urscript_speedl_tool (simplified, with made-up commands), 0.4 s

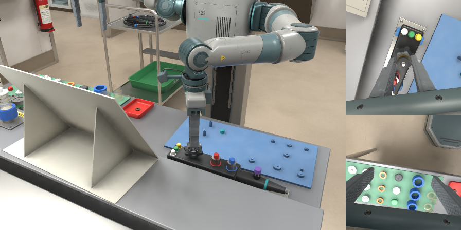R -364 389 1414, 0 100 0, 89 0 -45, 128. L 54 544 763, 1 100 0, -2 0 100, 35. Base. Camera 1520, -1 52 86, 100 1 0

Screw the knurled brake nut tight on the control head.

right: speedl(in_tool([0.000, 0.000, 0.000, 0.00, 0.00, 0.00]), a=5)
right: rq_move(0)
left: speedl(in_tool([0.001, 0.001, 0.000, 0.02, 0.00, -0.01]), a=5)
left: rq_move(255)
set_base([0.000, 0.000, 0.000])
